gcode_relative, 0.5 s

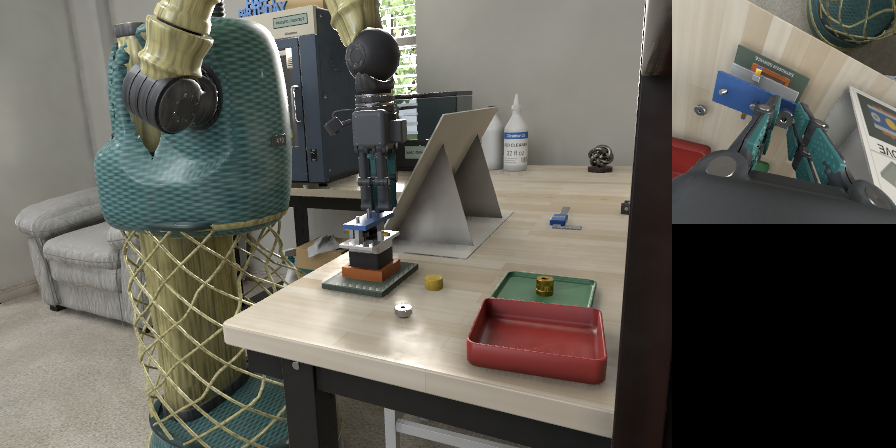R 560 -238 894, 0 0 -100, -8 100 0, 20. Camera 902 -1020 1054, -47 85 -23, 88 47 -6

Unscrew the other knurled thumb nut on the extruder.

G91 G1 X0.0 Y-0.2 Z0.2 A-0.2 B0.4 C55.0 S12.0
